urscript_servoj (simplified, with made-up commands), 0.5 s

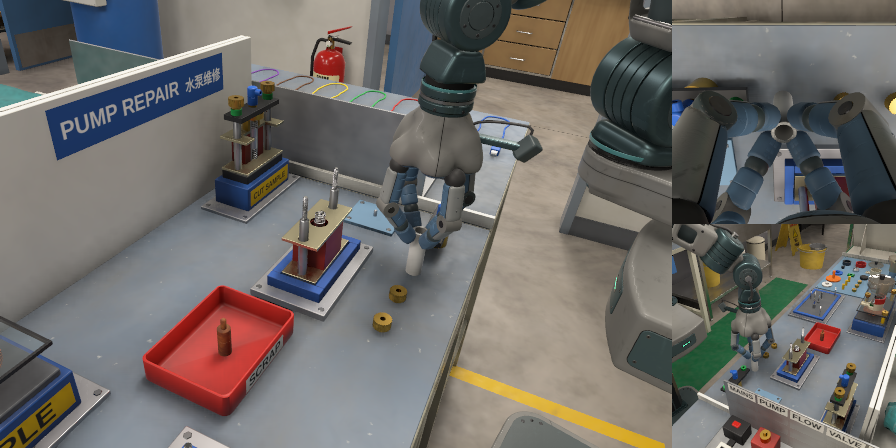R joints 10 -61 4 131 0 45 -6, 400 189 69, 0 0 -100, 54 84 0, 15, tips 0 -17 156, 17 0 157, 0 17 157, -17 0 157. Torso joints 536. Camera 186 699 408, 47 -70 -54, -80 -60 7
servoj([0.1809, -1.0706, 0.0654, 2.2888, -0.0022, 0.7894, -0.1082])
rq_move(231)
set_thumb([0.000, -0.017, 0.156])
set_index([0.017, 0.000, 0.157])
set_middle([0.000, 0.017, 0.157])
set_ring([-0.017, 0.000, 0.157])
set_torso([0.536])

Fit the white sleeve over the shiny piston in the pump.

servoj([0.1666, -1.0463, -0.0288, 2.1793, -0.0026, 0.9934, -0.1176])
rq_move(255)
set_thumb([0.000, -0.005, 0.150])
set_index([-0.004, 0.000, 0.145])
set_middle([0.000, -0.002, 0.146])
set_ring([0.003, 0.000, 0.146])
